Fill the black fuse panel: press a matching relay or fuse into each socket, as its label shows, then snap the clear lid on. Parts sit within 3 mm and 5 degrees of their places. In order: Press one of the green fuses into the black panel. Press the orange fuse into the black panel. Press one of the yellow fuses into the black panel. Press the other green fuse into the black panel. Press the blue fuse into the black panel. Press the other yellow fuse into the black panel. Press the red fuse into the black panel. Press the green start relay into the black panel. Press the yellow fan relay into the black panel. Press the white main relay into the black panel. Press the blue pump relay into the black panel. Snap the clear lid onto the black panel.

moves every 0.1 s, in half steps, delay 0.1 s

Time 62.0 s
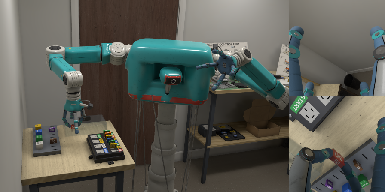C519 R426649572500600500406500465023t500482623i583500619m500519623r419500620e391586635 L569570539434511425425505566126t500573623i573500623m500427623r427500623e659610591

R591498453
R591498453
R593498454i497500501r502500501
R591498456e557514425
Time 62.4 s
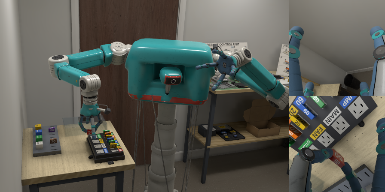C519 R449649561500600501406500466023t500482623i581500619m500519623r421500621e400594618 L569570539434511425425505566126t500573623i573500623m500427623r427500623e659610591

R590498455i496500502
R590504455
R586514459
R561524472497500500500
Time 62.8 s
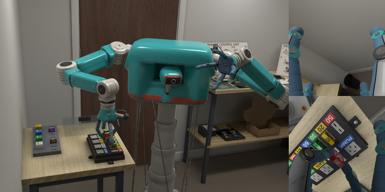C519 R469651551500600501406500466023t500482623i577500621m500519623r422500621e414597602 L569570539434511425425505566126t500573623i573500623m500427623r427500623e659610591

R532532486
R510522495
R503506500
hold
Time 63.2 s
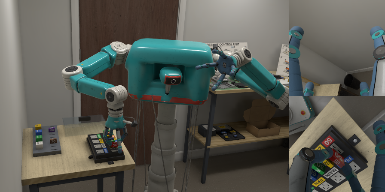C519 R475656547500600500406500466023t500482623i576500622m500519623r422500621e422601597 L569570539434511425426505567126t500573623i573500623m500427623r427500623e659610591

hold
R501502501503502500500t500521487m500471481
R501508501506502503500t500530478m500460466r500500499
R501510501t500532475m500458461
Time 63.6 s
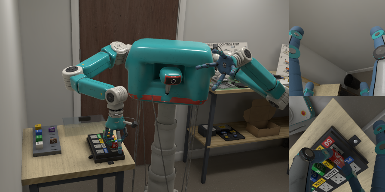C519 R476657547500600501406500466023t500483622i576500622m500519623r423500621e422601596 L569570539434511425426505567126t500573623i573500623m500427623r427500623e659610591

R500508500i499500500m500457460r501500500
R499508501r501500501
R500506503
R501504501
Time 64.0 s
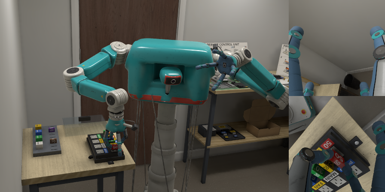C519 R476659547499600502406500466022t500484621i575500622m500519623r423500621e424602596 L569570539434511425426505567126t500573623i573500623m500427623r427500623e659610591

hold
R500502503501500499500
hold
hold
